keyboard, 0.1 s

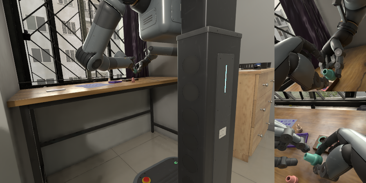R -10 11 1143, -40 72 -57, -69 17 70, 8, tips 15 30 123, 25 64 125, 6 45 64, -14 43 56. L -33 -26 1107, 32 72 62, -1 65 -76, 21, tips 13 -21 124, 26 -72 124, 6 -44 73, -13 -40 66. Base. Camera 854, -1 16 99, 100 5 0

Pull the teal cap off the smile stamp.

R> x8 L> f1 w1 z3 thumb 1 -1 0 ring 0 0 1
